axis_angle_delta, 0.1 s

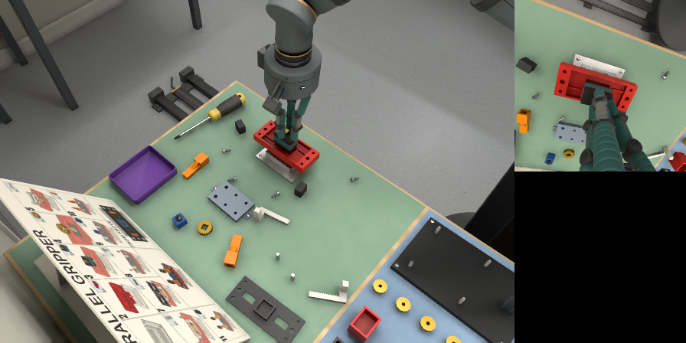R 379 -507 104, 2 0 -100, -87 49 -2, 15. Base. Camera 840 -129 809, -40 -41 -82, -69 73 -3

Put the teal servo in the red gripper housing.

position: 0.1 0.1 -0.2; rotation: 0.85 0.26 -0.46 0.1; gripper: 0.9
